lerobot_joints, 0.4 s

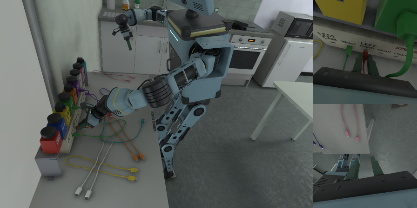R joints 89 82 -83 111 -71 94 -150, 312 -396 205, -32 27 -91, -6 -96 -27, 34. L joints 95 38 -122 84 -152 34 -91, 623 260 50, 68 -6 -73, -8 -100 0, 15. Torso joints 496. Base. Camera 471 1011 798, -23 -75 -62, -97 20 13
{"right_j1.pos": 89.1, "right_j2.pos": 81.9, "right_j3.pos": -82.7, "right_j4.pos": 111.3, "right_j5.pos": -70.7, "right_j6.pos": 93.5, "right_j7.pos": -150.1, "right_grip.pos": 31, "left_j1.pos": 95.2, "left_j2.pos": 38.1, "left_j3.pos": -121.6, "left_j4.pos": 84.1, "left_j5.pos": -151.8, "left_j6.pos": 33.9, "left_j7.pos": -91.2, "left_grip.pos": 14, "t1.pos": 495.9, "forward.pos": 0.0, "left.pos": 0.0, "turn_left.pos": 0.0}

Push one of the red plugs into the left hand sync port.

{"right_j1.pos": 89.1, "right_j2.pos": 81.4, "right_j3.pos": -82.8, "right_j4.pos": 110.8, "right_j5.pos": -70.7, "right_j6.pos": 93.6, "right_j7.pos": -150.1, "right_grip.pos": 31, "left_j1.pos": 94.6, "left_j2.pos": 35.5, "left_j3.pos": -121.6, "left_j4.pos": 78.4, "left_j5.pos": -149.8, "left_j6.pos": 30.7, "left_j7.pos": -92.7, "left_grip.pos": 0, "t1.pos": 495.9, "forward.pos": -0.4, "left.pos": 0.0, "turn_left.pos": 0.0}
